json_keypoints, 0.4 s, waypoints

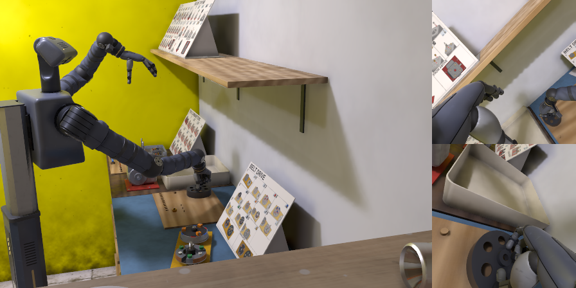R 684 -47 833, 0 0 -100, 71 70 0, 24, tips 16 20 106, 17 74 107, 6 44 74, -10 40 66, -21 39 59. L 470 71 1373, 25 -6 -97, -85 46 -24, 96, tips 15 12 123, 21 -106 124, 4 -106 125, -13 -107 122, -28 -104 102. Camera -460 -1789 1609, 56 79 -26, 81 -58 -1
{"right": {"points": [683.3, -46.8, 953.1, 668.0, -62.1, 833.0, 699.3, -31.4, 833.2], "thumb": [16.1, 19.8, 106.0], "index": [16.6, 73.7, 106.6], "middle": [6.3, 43.7, 74.5], "ring": [-10.3, 40.1, 66.1], "little": [-21.3, 39.1, 59.3]}, "left": {"points": [440.0, 77.7, 1489.1, 420.1, 97.7, 1358.8, 519.1, 44.3, 1387.2], "thumb": [15.1, 12.0, 123.1], "index": [21.1, -105.7, 124.2], "middle": [4.0, -106.3, 125.3], "ring": [-12.5, -106.9, 121.6], "little": [-28.2, -104.4, 102.2]}}

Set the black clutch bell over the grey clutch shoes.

{"right": {"points": [683.3, -47.0, 951.0, 669.9, -60.5, 830.9, 697.2, -33.6, 831.0], "thumb": [17.1, 23.7, 106.9], "index": [16.7, 69.1, 107.8], "middle": [6.3, 43.7, 74.6], "ring": [-10.4, 40.1, 66.3], "little": [-21.4, 39.8, 58.8]}, "left": {"points": [440.0, 77.7, 1489.0, 420.2, 97.7, 1358.7, 519.2, 44.2, 1387.1]}}
